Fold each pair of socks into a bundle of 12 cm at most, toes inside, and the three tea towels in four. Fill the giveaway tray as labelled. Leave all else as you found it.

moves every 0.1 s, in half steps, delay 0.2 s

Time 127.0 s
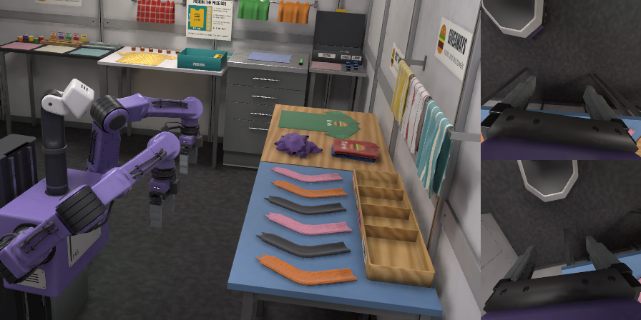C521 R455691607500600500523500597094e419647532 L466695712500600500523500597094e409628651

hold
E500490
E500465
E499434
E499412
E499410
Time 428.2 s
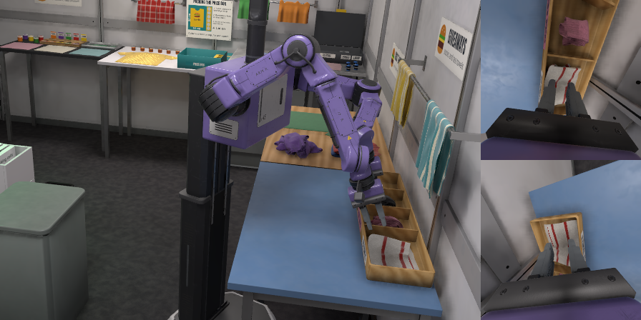C521 R611687605542591495410542513030e547570637 L620688651533594496593466487023e622623734

R500500500 L554536505500500504494e500528516
L553540503499500503500
L550544502499500503497
L548548502
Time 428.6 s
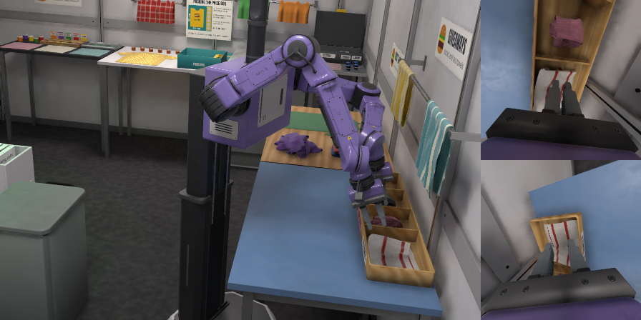C521 R611687605541591494410542513030e547570637 L630693652531595496594468487010e622627737

L542550500500500500497
L537554499e491530496
L529558499
L521562499
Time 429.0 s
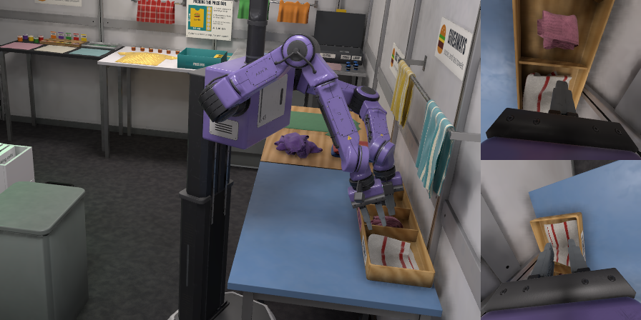C521 R611687605541591494410542513030e547570637 L638702653530595496594469487000e621631736

L515562498
L509560499
L504554500e486528492
L502542499e488526496
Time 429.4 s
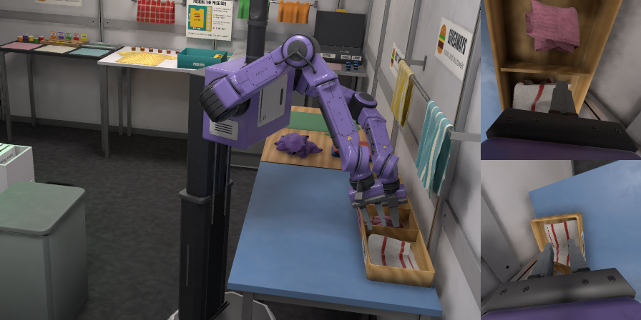C521 R611687605541591495410542513030e547570637 L642713652531595496594469487000e619636734

L500530500
L500516500
hold
hold
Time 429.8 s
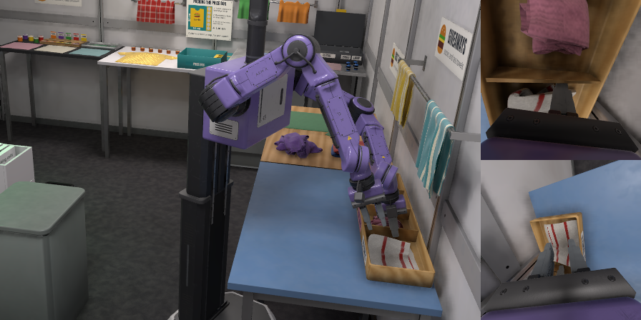C521 R611687605541591495410542513030e547570637 L643721652531595496594469487000e617640733

hold
L500504500
L499508498
L497512495
L497514490
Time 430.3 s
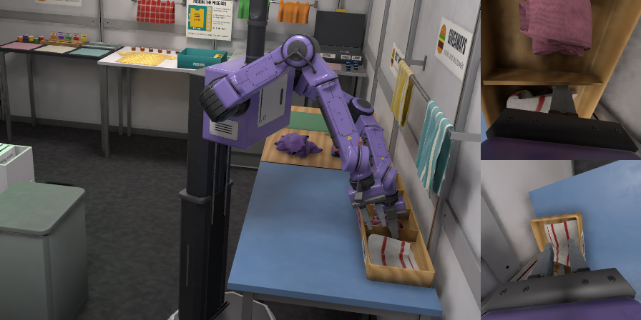C521 R611687605541591495410542513030e547570637 L643722652531595496594469487000e617640733

L496512486498500501500
L498508485
L497506488
L499506494
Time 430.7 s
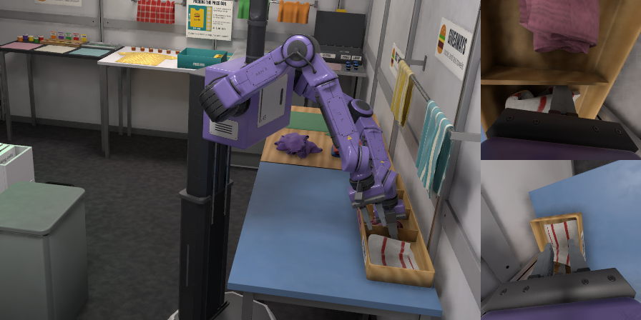C521 R611687605541591495410542513030e547570637 L642724650530595495594469487000e615641730

L499506498
hold
hold
hold
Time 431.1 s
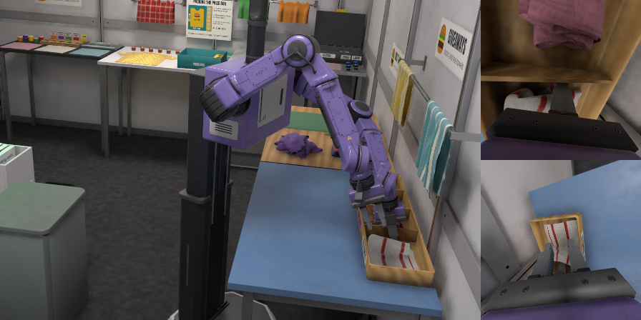C521 R611687605541591495410542513030e547570637 L642725649530595495594469487000e615642729

hold
L500500500
L502502499
hold
L500504500
L500504500
hold
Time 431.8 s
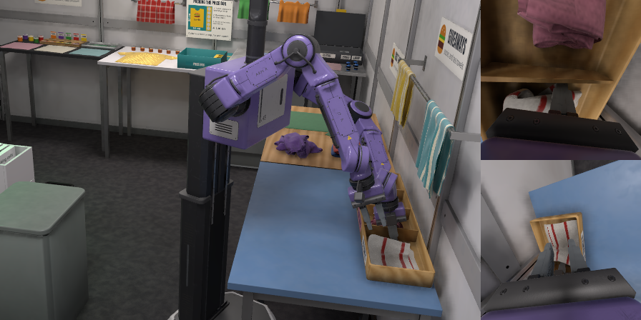C521 R611687605541591495410542513030e547570637 L642725649530595495594469487000e615642729

hold
hold
L502504499
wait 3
L503504501
L505502501
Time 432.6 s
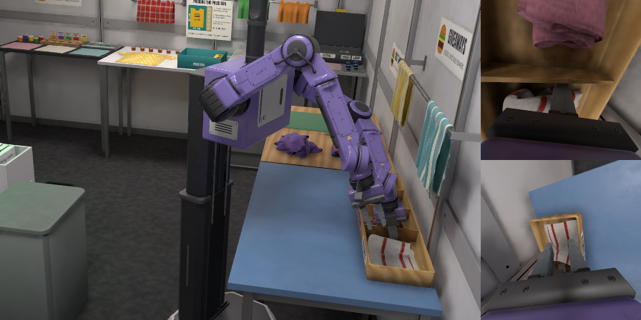C521 R611687605542591495410542513030e547570637 L642725649530595495594469487000e614642729

L509502504
L514502503
L516502504
L516500504
L518500506
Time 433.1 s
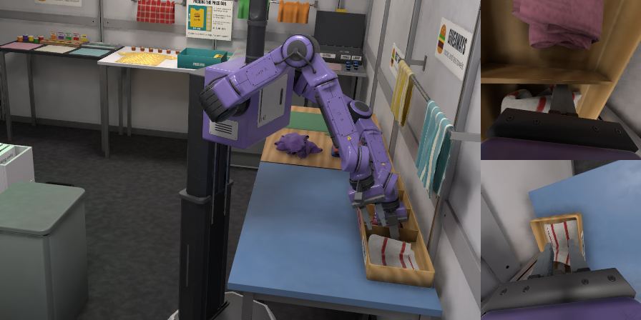C521 R611687605542591495410542513030e547570637 L644725649530595495594469487000e615642729

L519498505
L518498503
L517498501
L517498501
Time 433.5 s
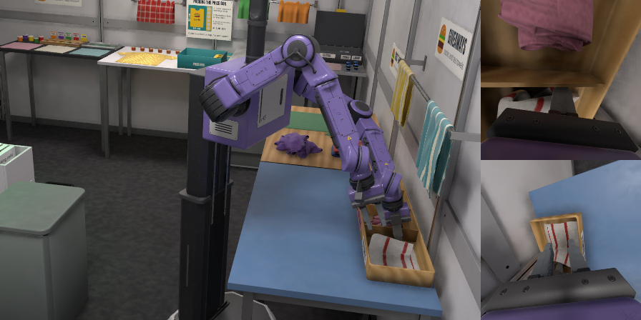C521 R611687605541591495410542513030e547570637 L647725650530595495594469487000e615641729

L517500501
L517502501
L517502501
L516502500
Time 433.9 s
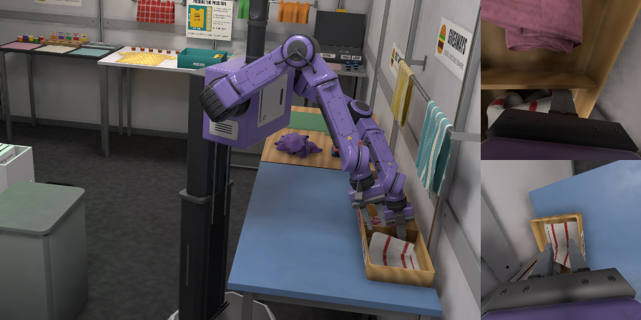C521 R611687605541591495410542513030e547570637 L650725650530595495594469487000e615641728

L519502500
L516500500
L516498500
L513498499
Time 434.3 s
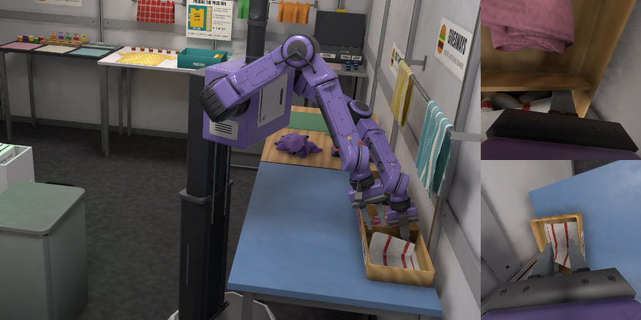C521 R611687605542591495410542513030e547570637 L653725650530595495594469487000e614641727

L512498500
L507500500
hold
L502500499
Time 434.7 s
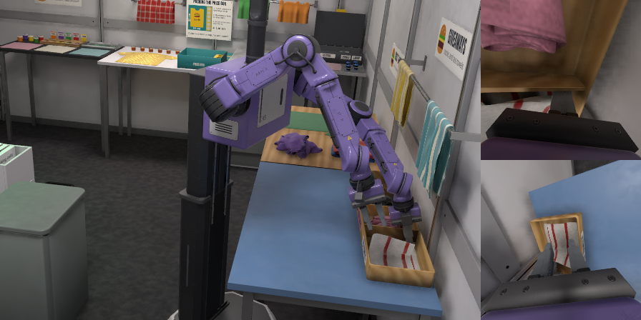C521 R611687605541591495410542513030e547570637 L655725650530595495594469487000e614641727

hold
hold
hold
L496484500
L492466502502500499510
